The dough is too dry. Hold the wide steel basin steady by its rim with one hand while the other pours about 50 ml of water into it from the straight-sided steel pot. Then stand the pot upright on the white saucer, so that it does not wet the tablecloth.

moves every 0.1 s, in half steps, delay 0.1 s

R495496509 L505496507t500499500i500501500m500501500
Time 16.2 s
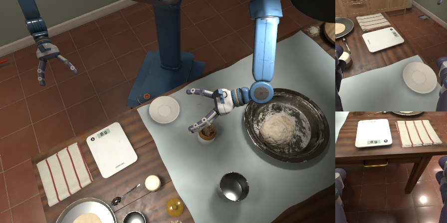C564 R370703396535550421410495457126t500425646i512574647m488574647e347611499 L512682341409542497497500600126t500575645i512426647m488426647e565610414

L513498500502494497500t500488500i500512500m500512500
L504502501505492497500t500494502i500504501m500504501
R496496512502502501500 L494506498507490495500t500486504i500511503m500511503
L488512496511486493500t500499499i500503499m500503499
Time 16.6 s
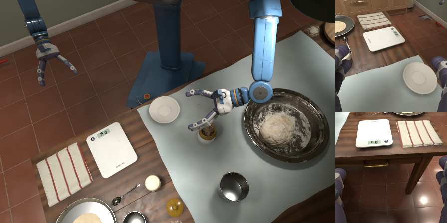C564 R369703396535550421410496457126t500425646i512574647m488574647e347611499 L512682340410543495494498600118t500567647i512433647m488433647e565610414

L483516492515480491500t500501498i500501499m500501499
L480520490517474491500t500503497i500499498m500499498
L480522490519470489500t500499499i500501499m500501499
L481522492520470488500t500491502i500507501m500507501
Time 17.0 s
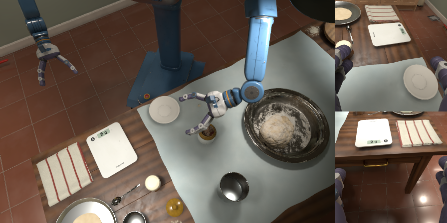C564 R369703396535551421410495458126t500425646i512574647m488574647e347611499 L508687337414549487479488597112t500566646i512436647m488436647e562608414

L482520494519468489500t500479502i500517502m500517502
L484520495519468489500t500495501i500503501m500503501
L488520499519468489500t500507498i500495499m500495499
L492518501516468490500
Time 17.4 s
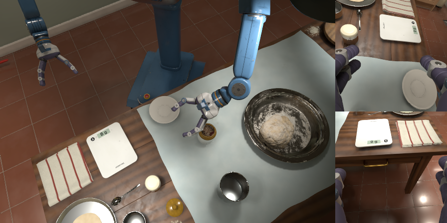C564 R369703396535551421410495458126t500425646i512574647m488574647e347611499 L503692335422558477457477587091t500553648i512446648m488446648e559605414

L493518502516468490500
L498518503516468490500t500502499
L501518506516468490500
L502518507514468488500
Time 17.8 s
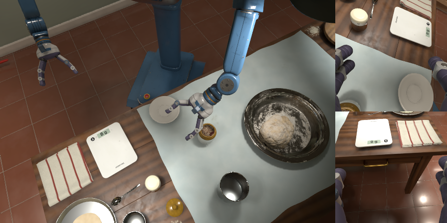C564 R369703396535551421410495457126t500425646i512574647m488574647e347611499 L502697334433567468437472572107t500563646i512439647m488439647e555601415

L505520509513466490500
L509518512511466489500
L512516514511466489500
L515516517510466487500
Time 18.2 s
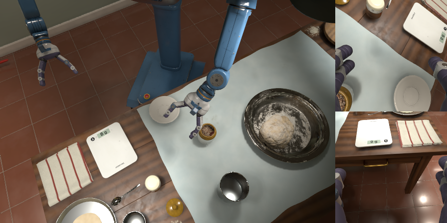C564 R369703396535551421410495457126t500425646i512574647m488574647e347611499 L502701335447575460420471552107t500563645i512439647m488439647e552597415

L520518520510466487500
L521518522509466489500
L521520524507464488500
L525524527505466487500
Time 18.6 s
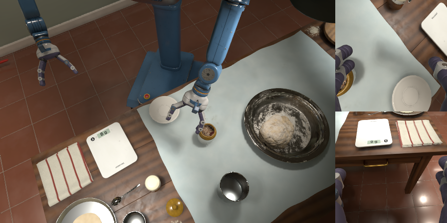C564 R369703396535551421410495457126t500425646i512574647m488574647e347611499 L506705338464582455407475528107t500563645i512439647m488439647e549594417

L525524530505466487500
L528524535504466485500
L533522539502464484500
L539520538502464484500
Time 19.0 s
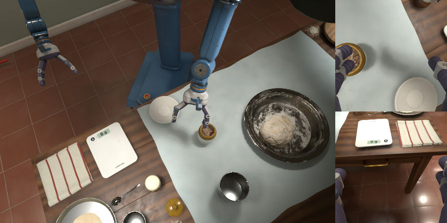C564 R369703396535551421410495457126t500425646i512574647m488574647e347611499 L513708342484586452401484504107t500563645i512439647m488439647e544591417

L543520536500466484500
L546520536500466484500
L544518532500468484500
L539516528498472486500
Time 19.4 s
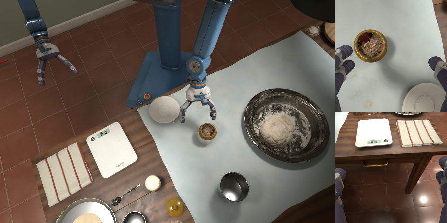C564 R369703396535551421410495457126t500425646i512574647m488574647e347611499 L521711347505587450402494480107t500563645i512439647m488439647e541590417

L531514522500480490500
L523510516502488494500
L516504512
L510502510
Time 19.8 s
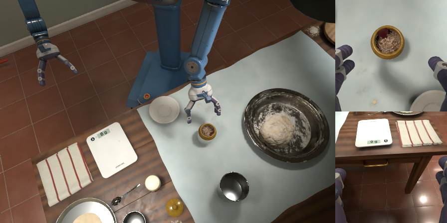C564 R369703396535551421410495457126t500425646i512574647m488574647e347611499 L527714350516586452405500468107t500563645i512439647m488439647e538591416

hold
hold
hold
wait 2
L505498509498498499500
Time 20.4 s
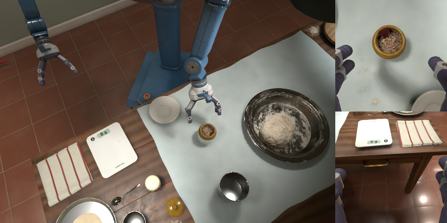C564 R369703396535551421410495457126t500425646i512574647m488574647e347611499 L527714350516586452405500468107t500563645i512439647m488439647e538591416

hold
hold
L505502507
hold
Lt500493500i500506500m500506500
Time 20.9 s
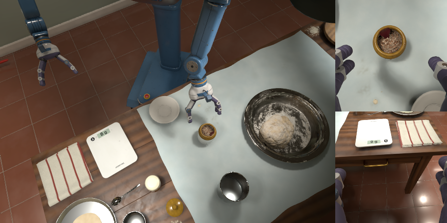C564 R369703396535551421410495457126t500425646i512574647m488574647e347611499 L527714350517586451406500467107t500563645i512439647m488439647e538591416

L506508505i500509500m500509500
L507516501t500495500i500504500m500504500
L511532493i500504500m500504500
L513546487
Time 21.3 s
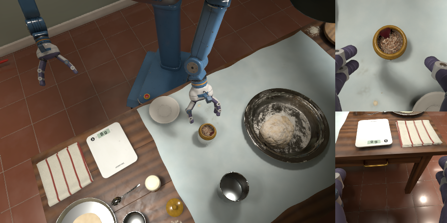C564 R369703396535551421410495457126t500425646i512574647m488574647e347611499 L527715350517586452405500467095t500557645i512445647m488445647e538592415

L516558482t500498500
L515560481i500499500m500499500
L514556485t500495501i500504500m500504500
L511548489t500499500i500499500m500499500
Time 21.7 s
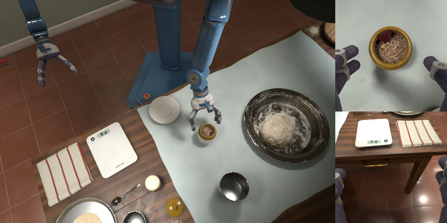C564 R369703396535551421410495457126t500425646i512574647m488574647e347611499 L530726345517586452406500467092t500555645i512447647m488447647e536602409

L510536490t500494500i500505500m500505500
L509528495t500501500i500500499m500500499
L508522499t500496500i500504500m500504500
L508516503t500502500i500498500m500498500
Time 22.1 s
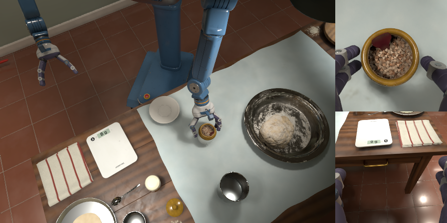C564 R369703396535551421410495458126t500425646i512574647m488574647e347611499 L531735341517586452406500467085t500551646i512450647m488450647e534610405

L505508507
hold
L505500509
hold
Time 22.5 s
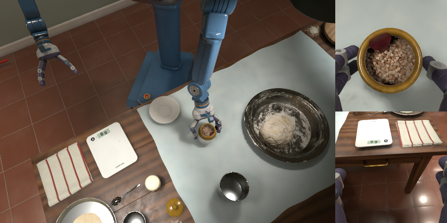C564 R369703396535551421410495457126t500425646i512574647m488574647e347611499 L531737340517586452405500467088t500553646i512448647m488448647e533612405

Lt500494500i500505500m500505500
hold
hold
Li500505500m500505500
Li500505500m500505500
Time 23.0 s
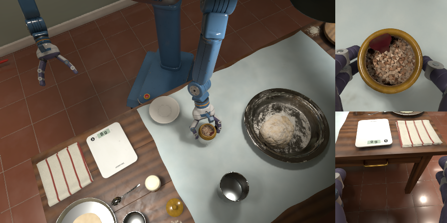C564 R369703396535551421410495457126t500425646i512574647m488574647e347611499 L531737340517586452405500467078t500548646i512452647m488452647e534612405

Li500505500m500505500
Lt500498500i500499500m500499500
Lt500497500i500499500m500499500
Lt500496500
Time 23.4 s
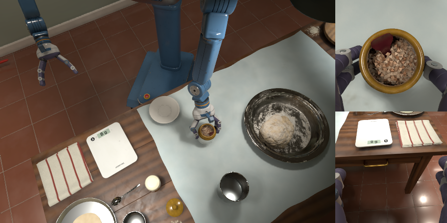C564 R369703396535551421410495457126t500425646i512574647m488574647e347611499 L531737340517586452405500467074t500547646i512456647m488455647e534612405

hold
Lt500496500i500504500m500504500
Lt500489499i500510500m500510500
Lt500481497i500516498m500516498
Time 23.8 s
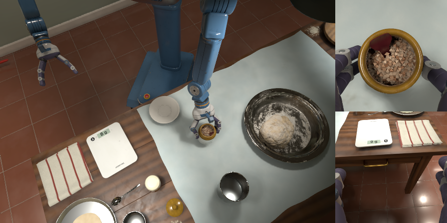C564 R369703396535551421410495457126t500425646i512574647m488574647e347611499 L531737340517586452405500467073t500545646i512455647m488455647e533612405

Lt500480497m500515498
Lt500478496i500517498m500517498
hold
hold
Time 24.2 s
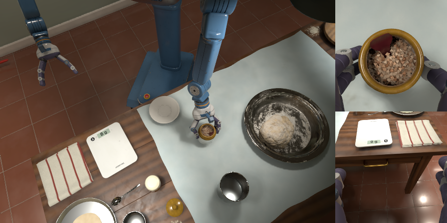C564 R369703396535551421410495457126t500425646i512574647m488574647e347611499 L531737340517586452405500467069t500544645i512457647m488457646e533612404

hold
L504498511
L506492512
L505482517
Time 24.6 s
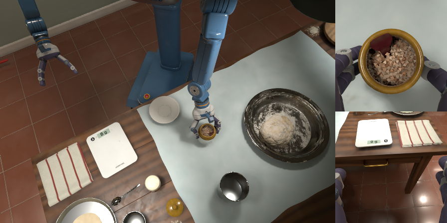C564 R369703396535551421410495457126t500425646i512574647m488574647e347611499 L531737340517586452405500467069t500543645i512457647m488457646e533612405

L506468528
L505460545500498500500
L507456566500490500500
L506462583498480499500
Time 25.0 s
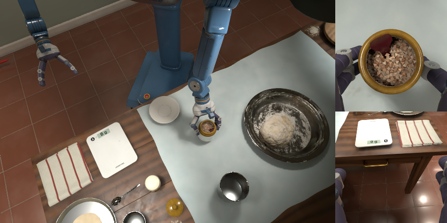C564 R369703396535551421410495457126t500425646i512574647m488574647e347611499 L531732344517586452406500467069t500543645i512457647m488457647e536606407

L506474589500472497500
L505482588501466498500
L506488583501462498500
L507494579501460498500
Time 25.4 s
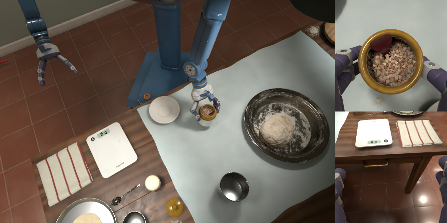C564 R369703396535551421410495457126t500425646i512574647m488574647e347611499 L532726360525586455413499451069t500543645i512457647m488457647e535598411

L507498579501460498500
L507500579501462498500
L505504585501462498500
L505508591501464498500
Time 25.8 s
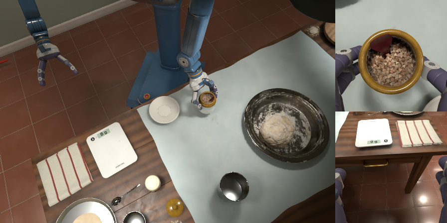C564 R369703396535551421410495457126t500425646i512574647m488574647e347611499 L533726375537586464430500428069t500543645i512457647m488457647e524595413

L507514592500472500500
L508520587500482500500
L506524573
L505524555
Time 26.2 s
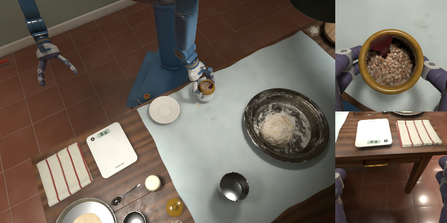C564 R369703396535551421410495458126t500425646i512574647m488574647e347611499 L533729393543586472446500416069t500543645i512457647m488457646e512597413

L503522538
L502520527
L504516518
L503512512
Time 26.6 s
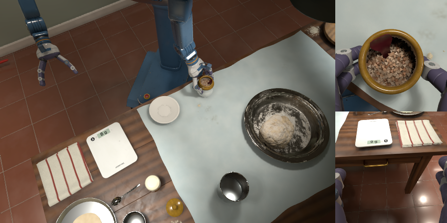C564 R369703396535551421410495457126t500425646i512574647m488574647e347611499 L534734401543586473447500415069t500543645i512457647m488457646e506603412

L503510510
L502506507
L502502507
hold
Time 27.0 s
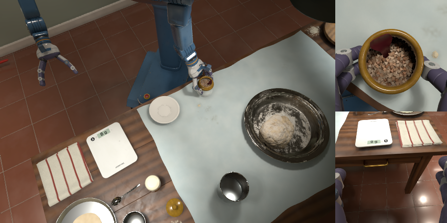C564 R369703396535551421410495457126t500425646i512574647m488574647e347611499 L534737401543586473447500415069t500543645i512457647m488457646e505606410

hold
hold
hold
hold
